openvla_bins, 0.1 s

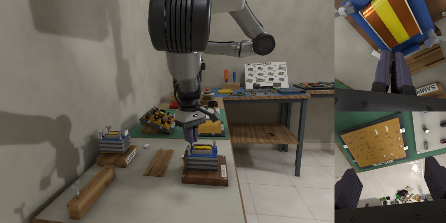R 162 -170 1118, 6 97 25, 30 -26 92, 94. L 82 91 707, 6 96 26, -84 19 -51, 7. Base. Camera 379, -7 -97 -25

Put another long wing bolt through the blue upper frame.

128 128 128 128 128 128 255 128 128 128 131 170 140 1 128 128 128
